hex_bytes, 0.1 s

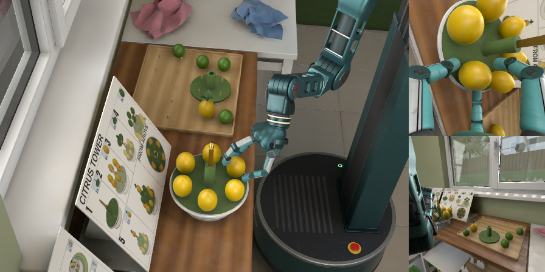R 130 1214 1012, -67 70 -25, -64 -38 67, 64, tips 0 -40 152, 35 20 152, -35 20 153. Base. Camera 1320, 3 74 68, 100 -4 0

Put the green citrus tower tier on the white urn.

82F84B77F8257D485996F8008128007DD7E67F98217EE7FA800800800
